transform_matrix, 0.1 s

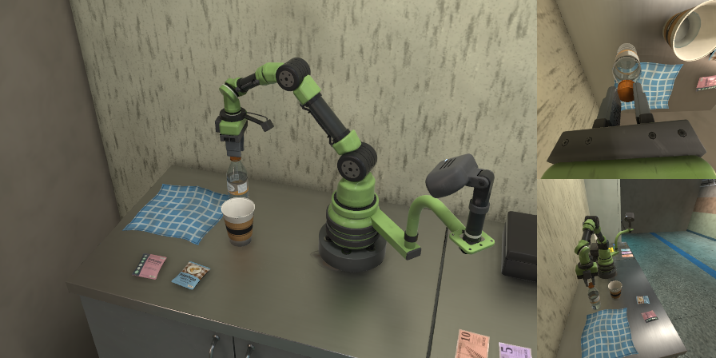R 196 -306 1076, 0 -1 -100, 61 79 0, 22. Camera 649 939 1867, -33 -76 -56, -90 42 -3
matrix: -0.791 0.612 0.005 0.196 0.612 0.791 -0.007 -0.306 -0.008 -0.003 -1.000 1.076; gripper: 0.022

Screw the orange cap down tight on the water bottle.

matrix: -0.777 0.629 -0.004 0.195 0.629 0.777 -0.005 -0.305 -0.001 -0.007 -1.000 1.064
